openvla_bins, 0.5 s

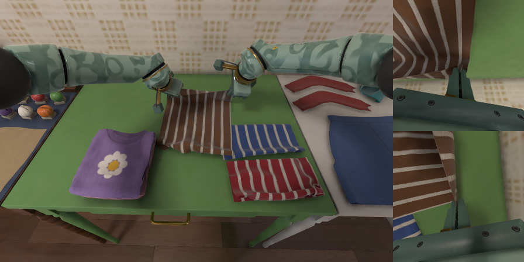R 126 -143 672, -15 21 97, 3 -98 21, 2. L -95 -141 672, 7 6 100, -95 -31 9, 2. Base. Head 0 50. Camera 1305, 0 -64 -77

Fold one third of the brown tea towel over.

123 170 124 134 131 127 3 124 169 125 110 126 129 0 128 128 128 128 128
